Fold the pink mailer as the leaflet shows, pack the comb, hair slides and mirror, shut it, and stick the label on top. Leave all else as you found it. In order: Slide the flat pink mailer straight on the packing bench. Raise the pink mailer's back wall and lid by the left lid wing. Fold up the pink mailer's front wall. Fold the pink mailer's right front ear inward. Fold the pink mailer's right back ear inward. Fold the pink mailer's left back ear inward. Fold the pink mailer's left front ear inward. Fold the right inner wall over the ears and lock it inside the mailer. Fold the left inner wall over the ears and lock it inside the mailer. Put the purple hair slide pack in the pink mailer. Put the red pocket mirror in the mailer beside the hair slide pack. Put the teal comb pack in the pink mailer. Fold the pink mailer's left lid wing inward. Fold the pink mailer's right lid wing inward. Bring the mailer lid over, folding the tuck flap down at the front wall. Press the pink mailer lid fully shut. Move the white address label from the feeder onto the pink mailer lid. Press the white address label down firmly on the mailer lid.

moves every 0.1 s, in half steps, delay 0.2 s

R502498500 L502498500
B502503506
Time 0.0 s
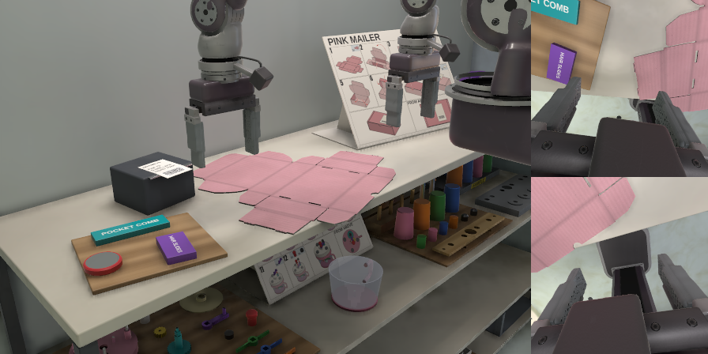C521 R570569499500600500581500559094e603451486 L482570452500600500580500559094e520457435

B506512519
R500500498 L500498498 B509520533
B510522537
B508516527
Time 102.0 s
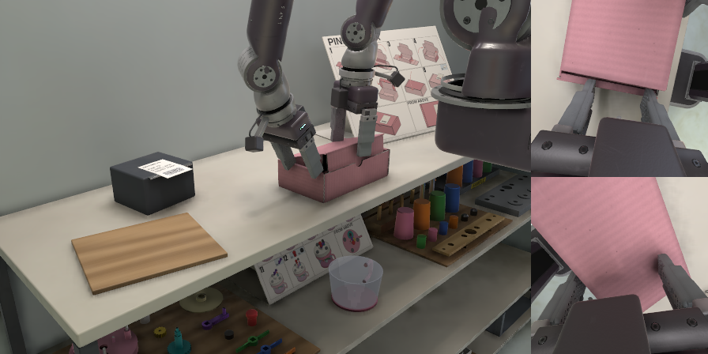C521 R542585506495600500462498592094e576466493 L516588484534589531569499427059e517473448

R532498462
R521510476
R511524488
R503528495
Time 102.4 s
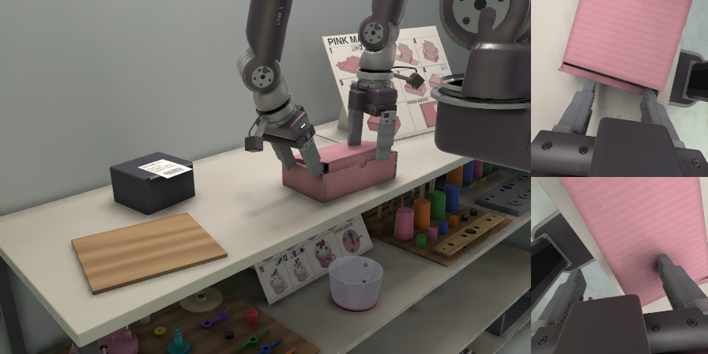C521 R550584497495600498463500593094e578462489 L516588484535589530569497428059e516473449

R500524498
hold
R500512498
hold
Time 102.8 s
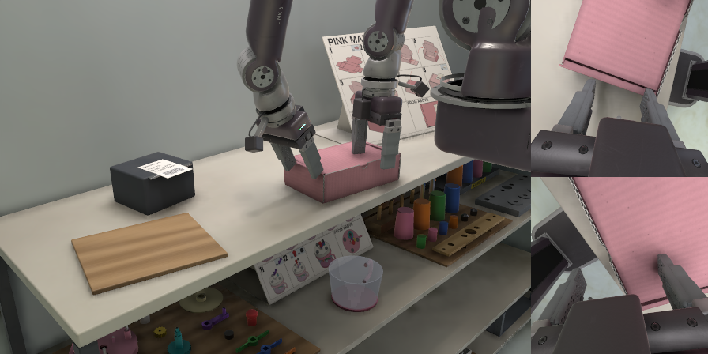C521 R551588496495600498463500593094e576465489 L516588484535589530569497428059e516473449

hold
R504494503492498498500 L502504502493500517500
R506480511489496502460 L496484501484500527465
R513476529487492512460 L465458503482498539500
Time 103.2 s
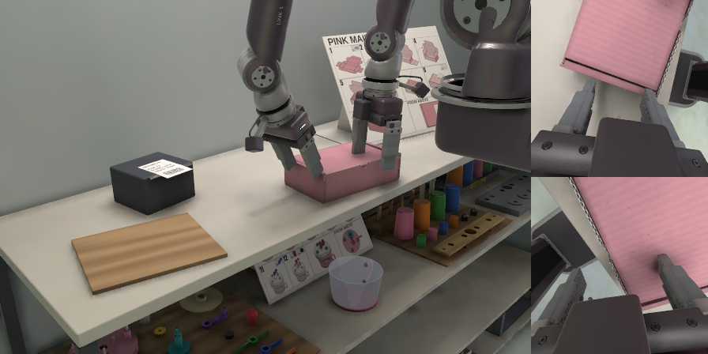C521 R551588496495600500463498593094e576465488 L516588484535589530569497428059e516473449

R523482547487488522460 L430438502484492550500
R531492559486486530460 L405440497494484560500
R530498563485484534470 L395454493507482565500
R525502548489486526500 L416472491515486550500
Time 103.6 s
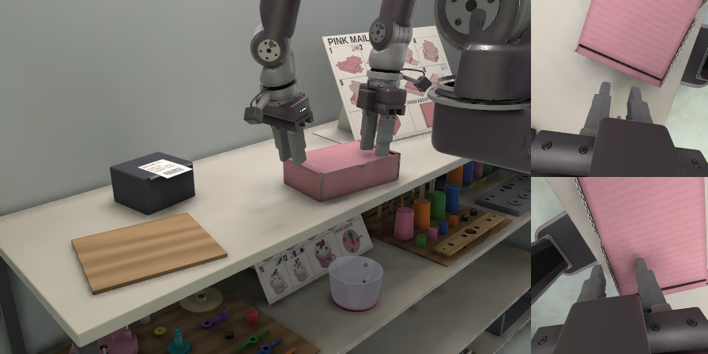C521 R553585501488599492458502591039e584463494 L509581484512598519570505429024e524463450

R518502532493490517500 L441486490516492532500
R514502523493492513500 L454494485514496521500
R512502523496492511500 L458496484515498519500
R514500523496494511500 L460494484515496519500
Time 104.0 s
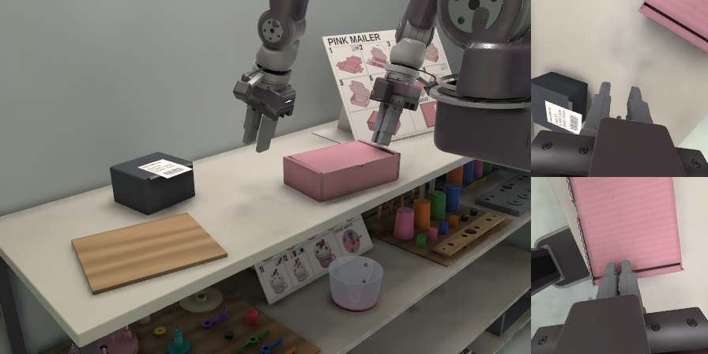C521 R559584512470594481449501586007e598467502 L492575484476594525570534438024e527458446

R511500518496496509500 L449494480519494526500
L429490467528492542500
L420502451535494550500
L428520441535500548500
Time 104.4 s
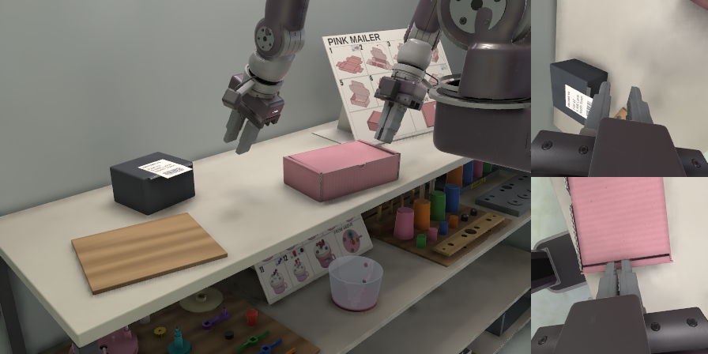C521 R561584517464590477446500584007e603470506 L482574481462586535565552445024e526461441

L445538448533504539500
L462548466528506532500
L477540481520504524500
Le496550489
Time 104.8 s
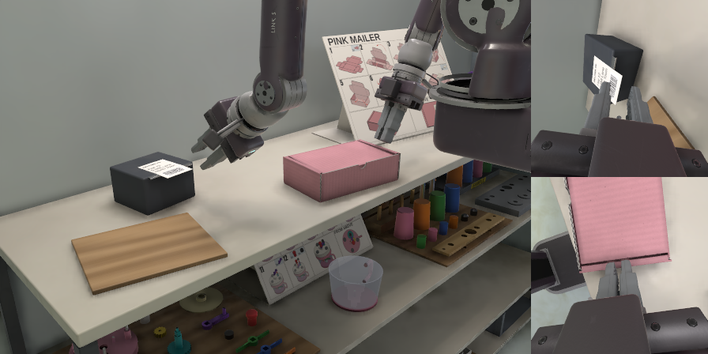C521 R561584517463590476446500584007e603470506 L468577471439559553545581462024e514475434

R504500499 L501504496
hold
hold
hold
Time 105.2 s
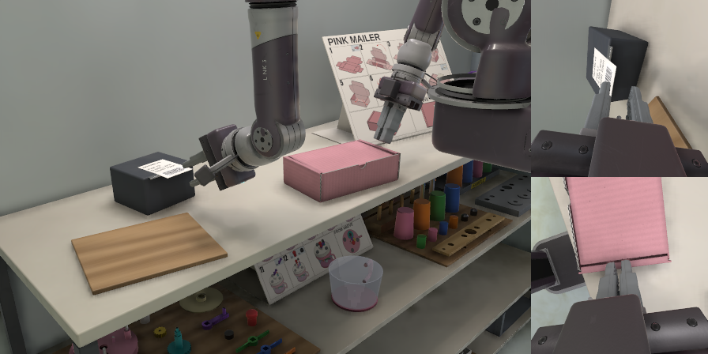C521 R561585517463590476446500584007e603470506 L465582469434547559535588469024e510486431

hold
R502498498
hold
hold
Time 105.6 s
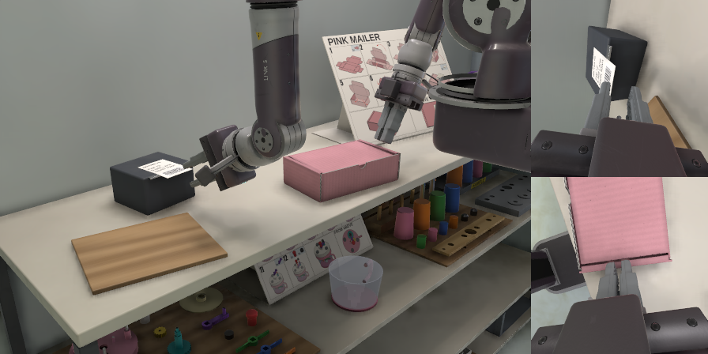C521 R561585517463590476446500584007e603470506 L465583469434547558535588469024e510487431

hold
L480498510502498500500
L461498521502496502500
L461498523
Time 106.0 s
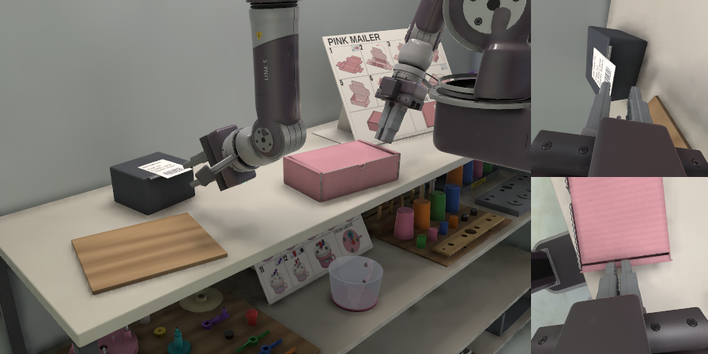C521 R561584517463590476446500584007e603470506 L465583469434547558535588468024e510487431

L474500519
L488500510
hold
hold
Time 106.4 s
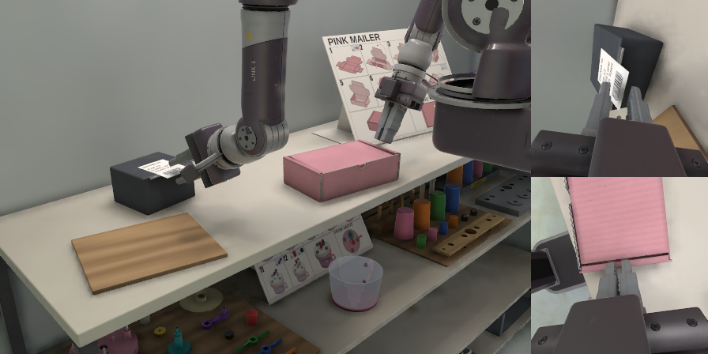C521 R561584517463590476446500584007e603470506 L457583473433546558535589470024e509488433

L502498498500500500497
L502498500
L502498500500500500497
hold
